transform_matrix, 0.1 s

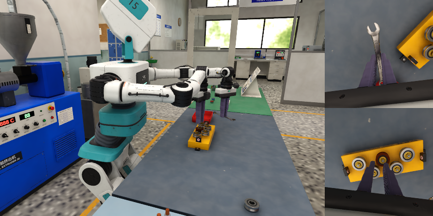R 426 106 109, 1 0 -100, 46 89 1, 22. L 561 285 91, -1 -1 -100, -74 -67 1, 12. Base. Camera 450 -1001 497, -20 94 -28, 98 20 0
right matrix: -0.885 0.465 0.014 0.426 0.465 0.885 -0.002 0.106 -0.013 0.005 -1.000 0.109; gripper: 0.022
left matrix: 0.670 -0.743 -0.010 0.561 -0.743 -0.670 -0.010 0.285 0.000 0.014 -1.000 0.091; gripper: 0.012
base: 0.000 0.000 0.000

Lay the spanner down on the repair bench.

right matrix: -0.863 0.505 0.002 0.426 0.505 0.863 0.000 0.118 -0.002 0.001 -1.000 0.108
left matrix: 0.608 -0.794 0.000 0.576 -0.794 -0.608 0.003 0.297 -0.002 -0.002 -1.000 0.070; gripper: 0.000
